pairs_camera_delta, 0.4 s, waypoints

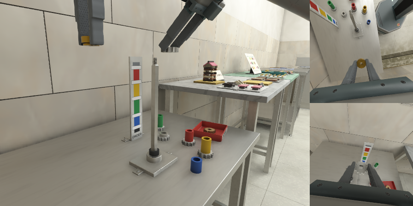R 44 -168 546, -55 58 60, 63 -18 76, 47. L -123 -123 358, -1 97 23, 73 17 -66, 33. Base. Camera 318, 1 -97 -23

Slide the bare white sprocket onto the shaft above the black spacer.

R: position x=-44 y=+12 z=-41 rotation rx=+0.0 ry=-0.4 rz=+0.4 grip=-10 | L: position x=+0 y=+0 z=+0 grip=-32 | base forward=+0 left=+0 turn_left=+0.0
